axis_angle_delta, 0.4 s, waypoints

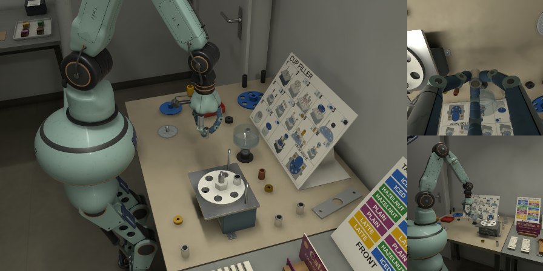R 303 -184 969, 1 1 -100, 58 82 1, 16, tips 0 -15 146, 14 8 146, -14 8 146. Base. Camera 25 -1126 1727, 22 75 -62, 96 -29 -2

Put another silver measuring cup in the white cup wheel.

position: 0.8 -13.2 4.7; rotation: -0.04 0.04 -1.00 18.2; gripper: 0.1; thumb: 0.0 1.3 -0.7; index: -1.7 -1.0 -1.0; middle: 1.8 -0.9 -1.0
base: 0.0 0.0 0.0
